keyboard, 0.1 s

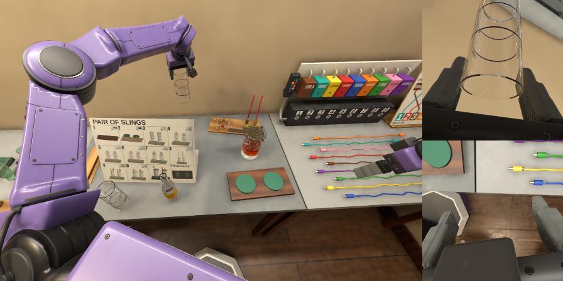R 472 418 235, -7 97 25, 97 0 26, 94. L -133 364 661, -20 86 46, -92 -1 -38, 64. Base. Head 20 51. Camera 1536, 0 78 63, 100 0 0

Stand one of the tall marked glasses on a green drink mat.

L> d25 r3 s7 e4 x10
